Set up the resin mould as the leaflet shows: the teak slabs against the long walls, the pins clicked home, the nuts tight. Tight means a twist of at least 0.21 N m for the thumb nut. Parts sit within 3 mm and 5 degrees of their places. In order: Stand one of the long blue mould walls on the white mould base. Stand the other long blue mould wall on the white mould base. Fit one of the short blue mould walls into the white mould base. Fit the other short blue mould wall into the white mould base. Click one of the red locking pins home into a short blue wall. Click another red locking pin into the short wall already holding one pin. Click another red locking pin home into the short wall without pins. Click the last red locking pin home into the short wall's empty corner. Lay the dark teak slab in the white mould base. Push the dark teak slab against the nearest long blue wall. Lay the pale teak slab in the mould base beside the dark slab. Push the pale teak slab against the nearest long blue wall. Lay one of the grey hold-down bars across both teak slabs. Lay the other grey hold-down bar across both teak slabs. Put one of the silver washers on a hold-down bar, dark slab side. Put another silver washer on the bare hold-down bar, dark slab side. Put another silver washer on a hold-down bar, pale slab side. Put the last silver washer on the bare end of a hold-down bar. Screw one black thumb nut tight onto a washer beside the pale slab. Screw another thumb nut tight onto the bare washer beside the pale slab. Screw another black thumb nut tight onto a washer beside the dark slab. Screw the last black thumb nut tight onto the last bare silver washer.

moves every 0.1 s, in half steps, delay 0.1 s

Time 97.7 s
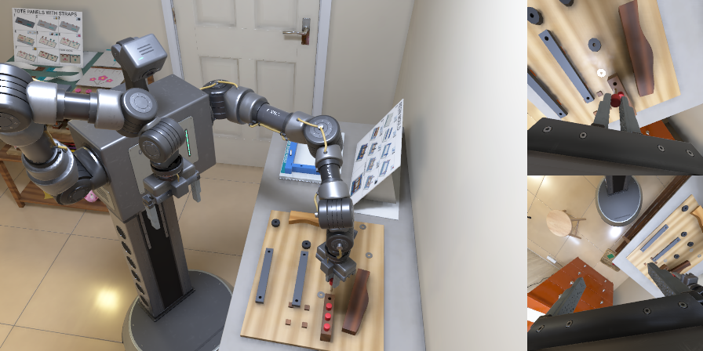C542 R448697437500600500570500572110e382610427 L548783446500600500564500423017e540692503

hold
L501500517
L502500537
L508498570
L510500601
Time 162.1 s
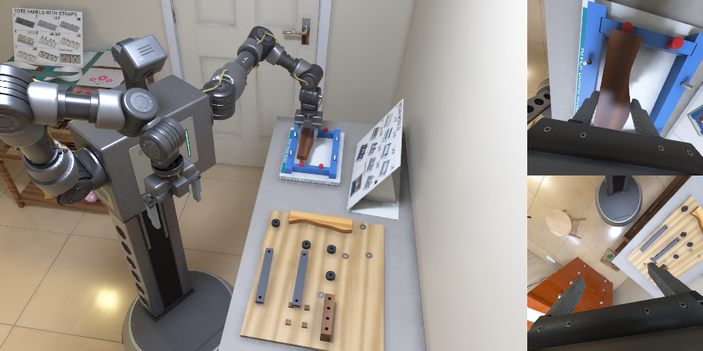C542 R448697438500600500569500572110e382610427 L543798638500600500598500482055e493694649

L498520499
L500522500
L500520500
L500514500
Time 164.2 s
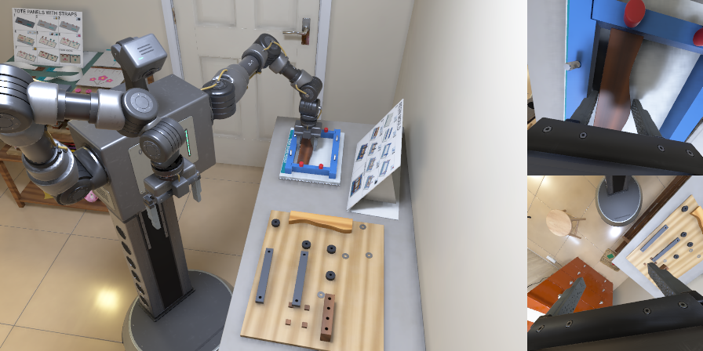C542 R448697438500600500569500572110e382610426 L543811637500600500598500482059e498700647

L500496500
L500484500
L500472500
L499466502
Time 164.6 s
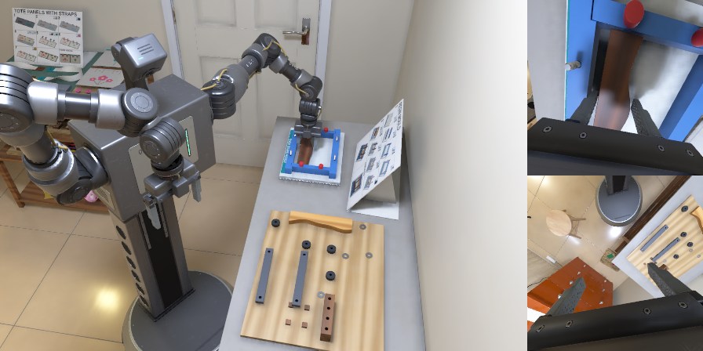C542 R448697437500600500569500572110e382610426 L543809637500600500598500482059e496699647

L498468499500500500540
L487480494500500500540
L476494487500500500540
L470500482500500500540
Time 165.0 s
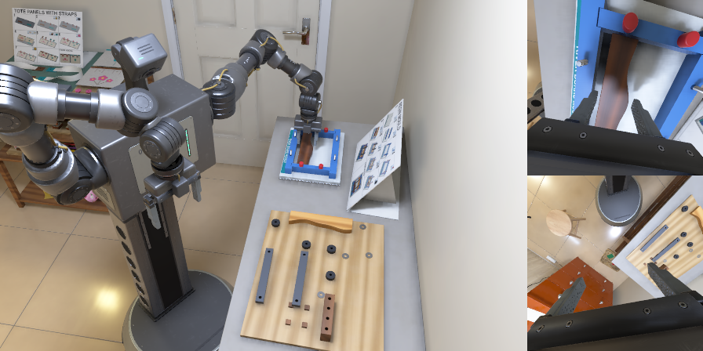C542 R448697437500600500569500572110e382610426 L541803637500600500598500482074e493697649

L469500481500500500529
L476500487
L490502494
L498512499
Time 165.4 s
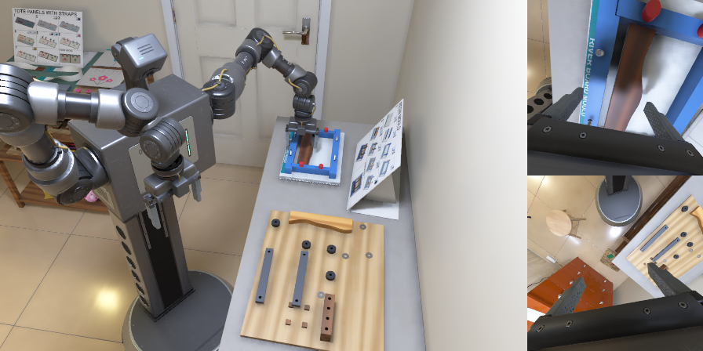C542 R448697437500600500569500572110e382610426 L536803634500600500598500482110e491696649

L501524498e507518498
L500530500
L496528502
L487518502
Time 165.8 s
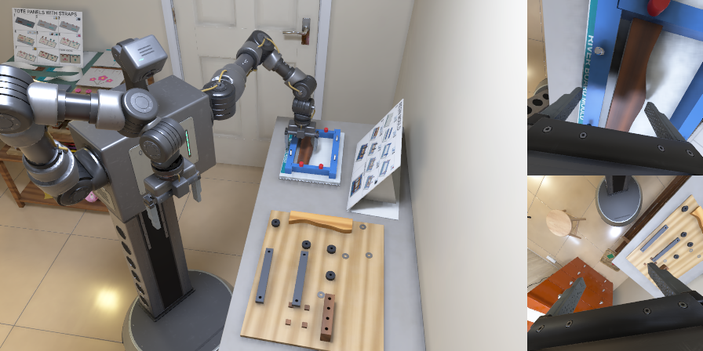C542 R448697437500600500569500572110e382611427 L536808633500600500598500482110e492699649

L479506503
L479500503
L482498503
L487500502
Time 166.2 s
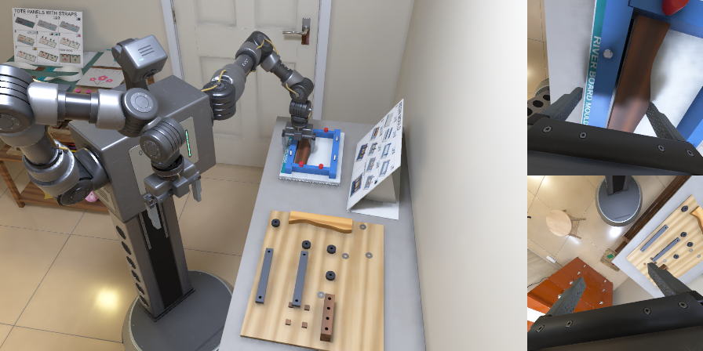C542 R448697437500600500569500572110e382611427 L532810634500600500598500482110e489699650

L492500503
hold
L496500502
hold
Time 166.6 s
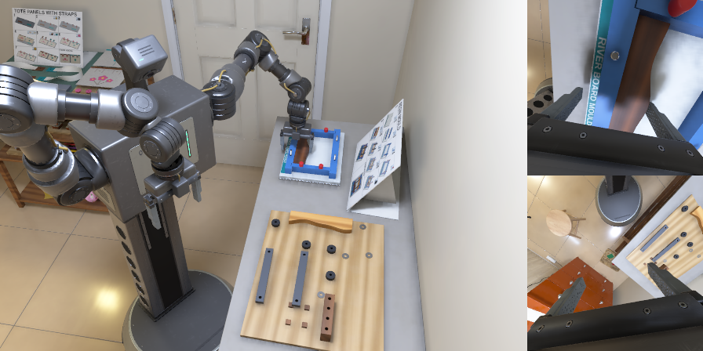C542 R448697437500600500569500572110e382611427 L531810634501600500598499482110e488699650

hold
L500496500
L503490500
L503470500
L503450497
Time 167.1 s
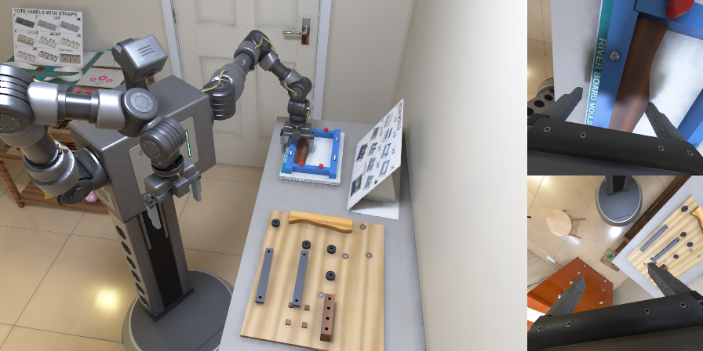C542 R448697438500600500569500572110e382611427 L532807634500600500598500482110e488697650

L501436490500504500500e483468504
L504432477500510500460e487474502
L511448448500522500460
L517472417500536500460
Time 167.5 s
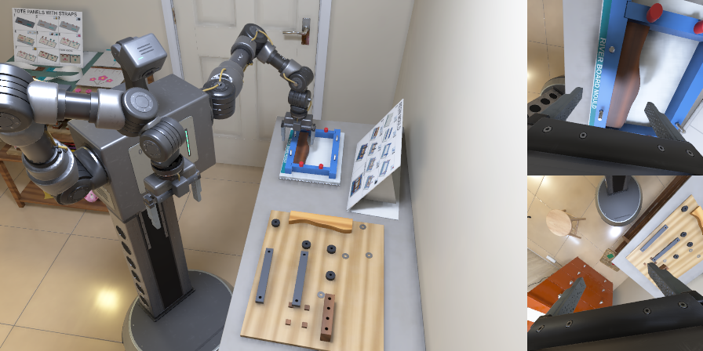C542 R448697438500600500569500572110e382610426 L533795629500600500597500475102e486692651

L524488388500550500464
L528496371500558500500
L529498363500560503500e609520454
L528496362499560502500e612528441
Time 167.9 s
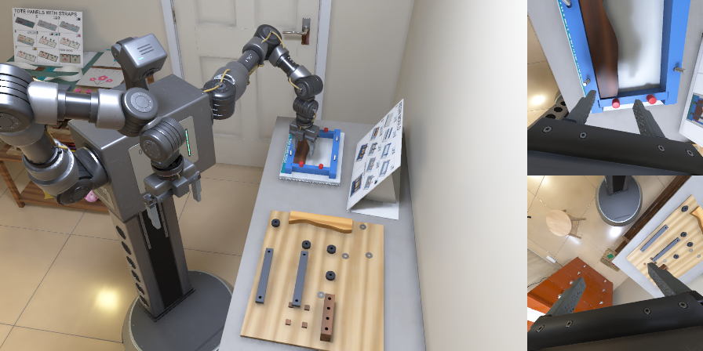C542 R448697437500600500569500572110e382610426 L538793604500600500580500439066e505693644

L528496365500560500500
L526498364500560500500
L526496364500560500500
L526496364500560500500
